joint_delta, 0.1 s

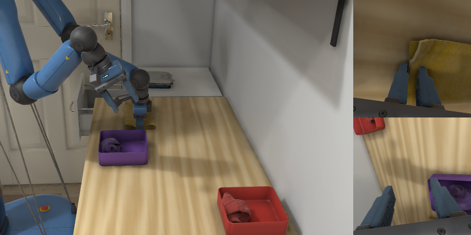R joints 34 8 128 17 -110 -114, 467 -405 1057, 50 -1 -87, -87 1 -50, 59. L joints -35 36 40 -11 -83 36, 527 -41 796, 0 22 -97, 2 97 22, 18. Torso joints 736. Base. Camera 453 -1630 1590, 13 89 -43, 99 -12 3

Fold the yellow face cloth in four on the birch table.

R499500500500500500500 L502497505498497497497 B500500500
